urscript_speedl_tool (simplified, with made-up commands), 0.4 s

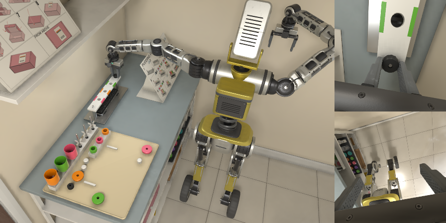R 655 835 1391, 0 100 0, 94 0 -34, 110. L -316 1125 1493, 0 100 0, -92 0 38, 30. Base. Camera 1250, 1 70 72, 100 -2 0

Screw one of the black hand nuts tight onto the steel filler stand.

right: speedl(in_tool([0.000, 0.000, 0.000, 0.00, 0.00, 0.00]), a=5)
right: rq_move(0)
left: speedl(in_tool([0.000, 0.000, 0.000, 0.00, 0.00, 0.45]), a=5)
left: rq_move(255)
set_base([0.000, 0.000, 0.000])
